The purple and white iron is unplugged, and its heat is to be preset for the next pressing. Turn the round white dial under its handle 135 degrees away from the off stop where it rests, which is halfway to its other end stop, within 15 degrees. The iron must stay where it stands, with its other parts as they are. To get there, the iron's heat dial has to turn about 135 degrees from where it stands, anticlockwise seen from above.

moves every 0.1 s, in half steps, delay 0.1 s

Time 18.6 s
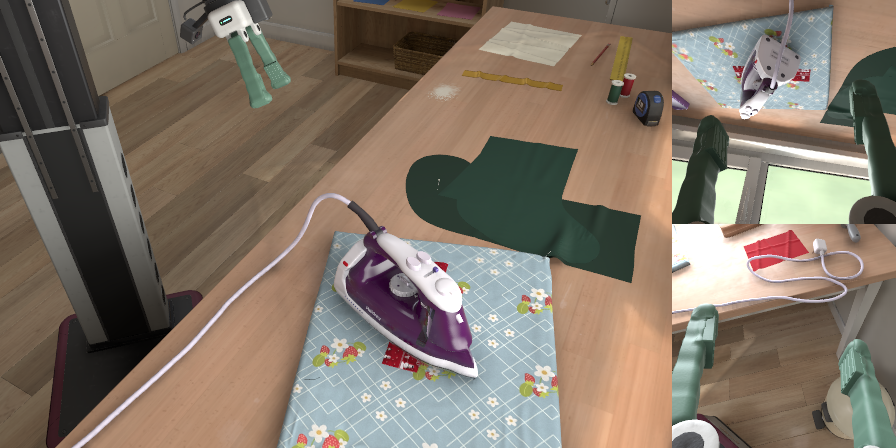C540 R329613352570547446429535438100e275588439 L477597443538588473515523596100e491522498

hold
L506506499501496506500
L519518496504490515500
L529526490505484527500
L537530478500476536500
L536522466489474541500
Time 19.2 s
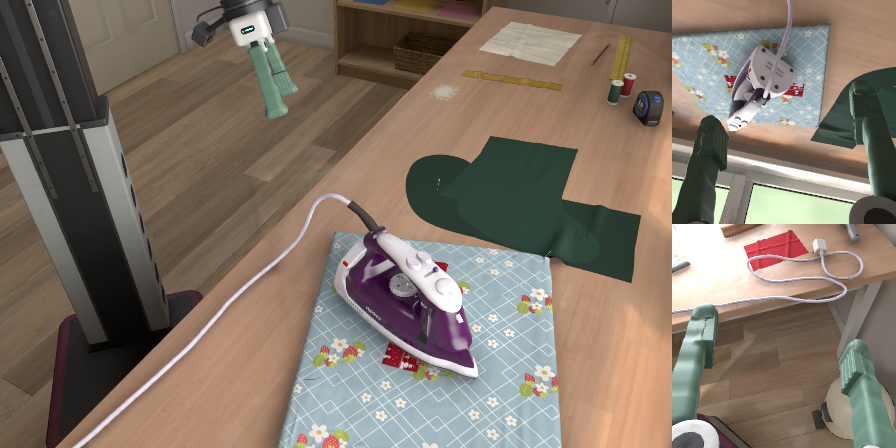C540 R329613352570547446429535438100e275588439 L482603441524595479499522598100e490518498

L532512456475476539500
L527500447466478534500
L523492444460478529500
L520484448459476523500
L522480454457474519500
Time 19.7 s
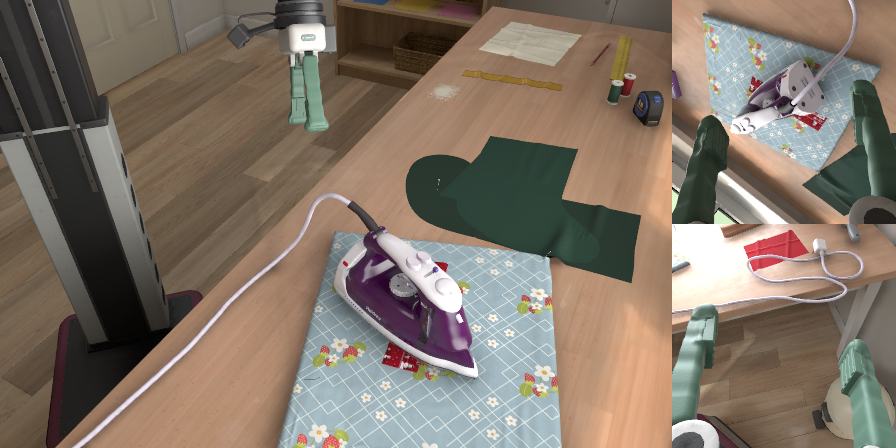C540 R329613352570547446429535438100e275588439 L490602427502588453468545583100e489517500

L525478463456472517500
L525478473456468513500
L522478485460464511500
L519480494464462512500
L519486506468460512500e477560558
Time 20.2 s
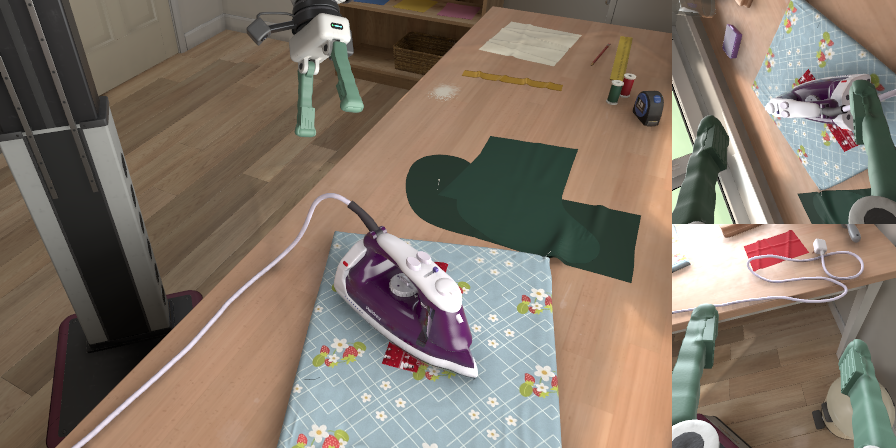C540 R329613352570547446429535438100e275588439 L497596421512566425440564547100e487528512

L517488512470458512500e471570559
L511490511472454513500e456600561
L507496509476454513500e444624549
L508502499480454514500
L512504481482452514500
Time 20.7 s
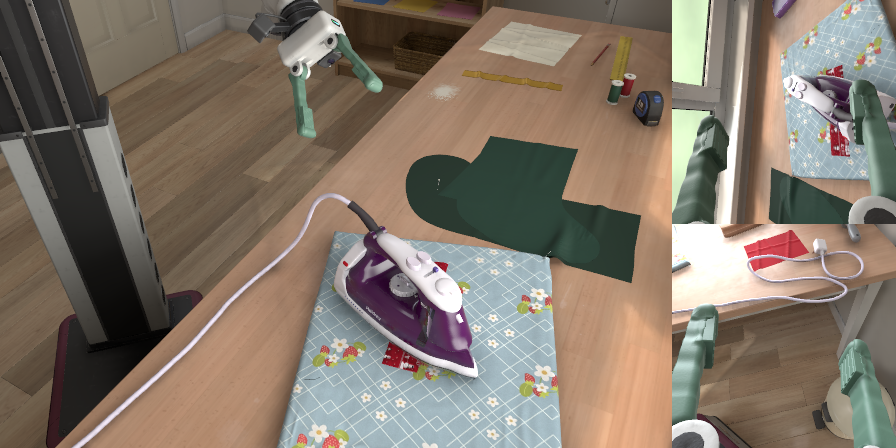C540 R329613352570547446429535438100e275588439 L501595423538550422421561500100e474557525

L521514464488450513500
L532526452495450511500
L533536444504450513500
L527540441512450516500
L515538441518452516500
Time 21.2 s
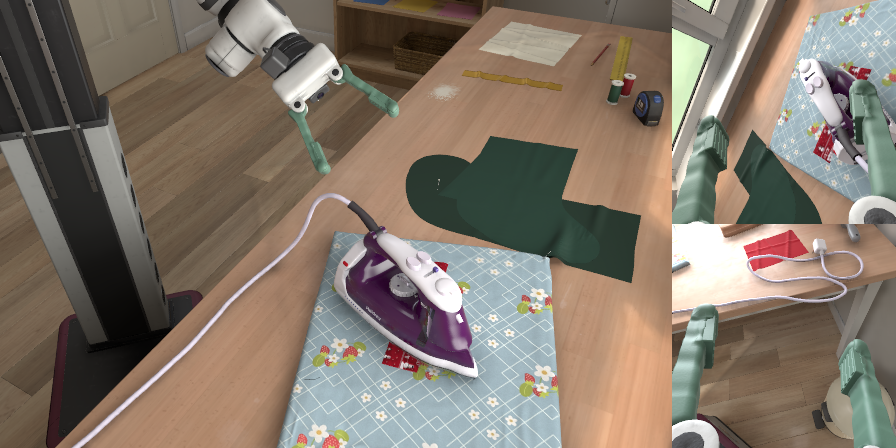C540 R329613352570547446429535438100e275588439 L508602410563555446423551462100e457594494

L501532444522454517500
L484520448528456518500
L472508452532458516500
L459490457533458510500
L448472463535460506500
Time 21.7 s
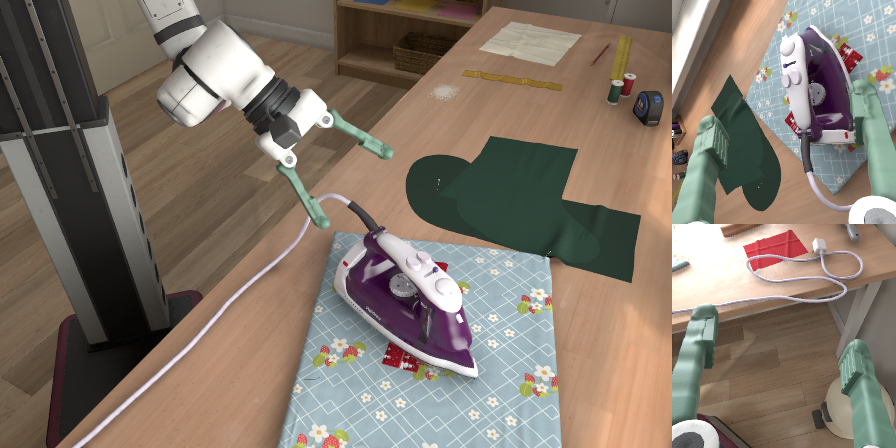C540 R329613352570547446429535438100e275588439 L502607395568573491435553446100e446593451

L449464474532468504500
L462466485520480500500
L480480496510490499500
L496492501504496500500
R502498502
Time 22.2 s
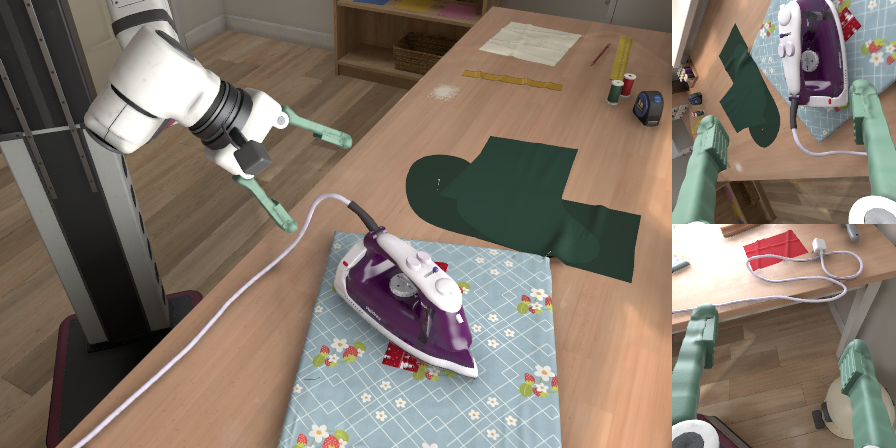C540 R329613352570547446429535438100e275588439 L493600391566573515444562445100e440585434

hold
hold
hold
L500502500
R500508502e500508500 L502508500e500508500
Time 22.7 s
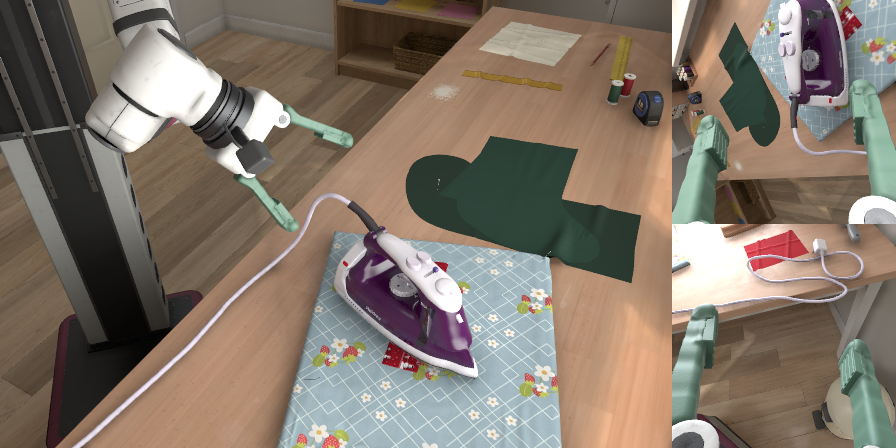C540 R329613352570547446429535438100e275588439 L494600391566574515444562445100e441585434

R500520500e500520500 L502520502e500520500
R500532500e500532500 L500532500e500532500
R500542500e502540500 L500542500e500538500
R500552500e506546501 L500550500e498542502
R500546500e504544500 L500546500e498542502
